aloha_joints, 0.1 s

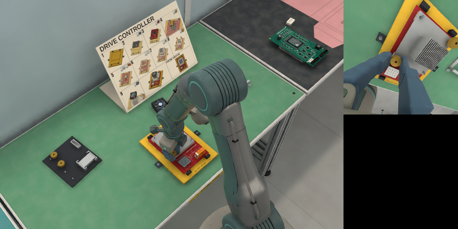R joints 8 27 128 -14 22 166, 450 -81 51, 4 -10 -99, 32 -94 10, 24. Torso joints 175. Base. Camera -120 407 1273, 46 -38 -80, -63 -78 1
[0.137, 0.478, 2.237, -0.246, 0.385, 2.901, 0.26, 0.175, 0.000, 0.000, 0.000]

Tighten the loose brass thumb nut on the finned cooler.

[0.146, 0.472, 2.246, -0.207, 0.339, 2.476, 0.43, 0.175, 0.000, 0.000, 0.000]
